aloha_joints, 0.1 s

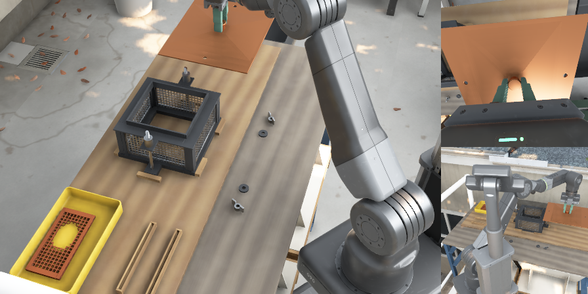R joints 87 48 41 0 91 -35, 24 -651 1060, 0 0 -100, -79 -61 0, 27. Torso joints 418. Camera 689 357 1894, -37 -57 -73, -83 55 -1
[1.524, 0.831, 0.712, -0.002, 1.596, -0.606, 0.25, 0.418]

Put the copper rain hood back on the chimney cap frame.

[1.446, 0.766, 0.807, -0.001, 1.568, -0.529, 0.00, 0.418]
